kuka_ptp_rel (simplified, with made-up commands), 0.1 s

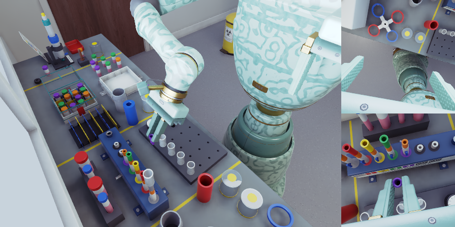R joints 89 21 -94 99 78 -97 115, 563 -57 145, 53 -2 -85, -5 -100 0, 14. L joints 142 47 -110 99 164 -124 92, 444 258 410, 0 0 -100, 0 -100 0, 110. Torso joints 320. Base. Camera 768 296 657, -41 -55 -73, -77 64 -4

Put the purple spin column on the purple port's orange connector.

R: PTP_REL {A1 0.51, A2 0.20, A3 0.85, A4 -3.53, A5 0.33, A6 2.10, A7 -4.47}
R: GRIP(9.4)
L: PTP_REL {A1 0.18, A2 -0.03, A3 -0.03, A4 -0.07, A5 0.18, A6 -0.12, A7 0.04}
SET_torso({t1 -0.9})
